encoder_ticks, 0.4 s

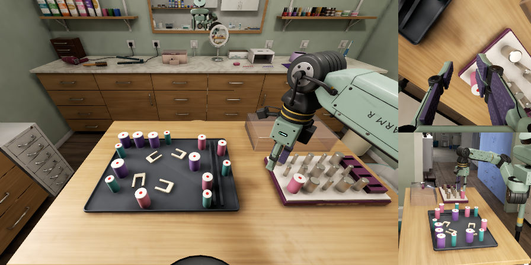R joints 98 111 -66 116 -60 101 -20, 541 -212 133, 0 -1 -100, 71 -70 0, 37. Torso joints 592. Base. Camera 242 1 473, 78 1 -63, 1 -100 0
3163,3313,1300,3364,1363,3197,1816,37,592,0,0,2048

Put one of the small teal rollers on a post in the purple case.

2996,3315,1293,3393,1371,3175,2189,37,593,0,0,2048
